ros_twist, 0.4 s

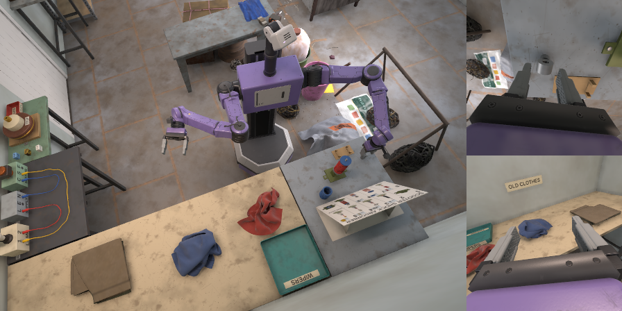R 385 -561 319, 97 -24 -10, -24 -97 4, 94. L 492 472 72, -1 0 -100, 3 -100 0, 46. Base. Camera 995 -277 1488, -41 0 -91, 17 98 -8

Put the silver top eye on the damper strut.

right_twist: {linear: {x: 0.000, y: 0.000, z: 0.000}, angular: {x: 0.00, y: 0.00, z: 0.00}}
right_gripper: {position: 0.094}
left_twist: {linear: {x: 0.001, y: -0.002, z: -0.062}, angular: {x: -0.02, y: -0.01, z: -0.02}}
left_gripper: {position: 0.046}
cmd_vel: {linear: {x: 0.000, y: 0.000}, angular: {z: 0.000}}
